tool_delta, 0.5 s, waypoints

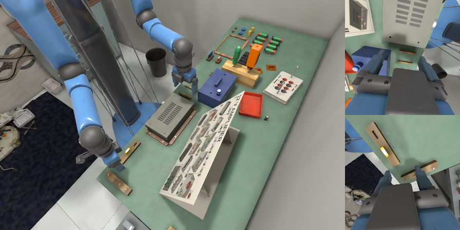R -297 706 248, -1 100 0, 57 0 -82, 66. L 0 658 585, 1 100 0, -81 1 59, 94. Base. Camera 780, -8 83 55, 100 9 0

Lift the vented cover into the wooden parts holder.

R605488469500500477528 L499500501500501499500 B500500500
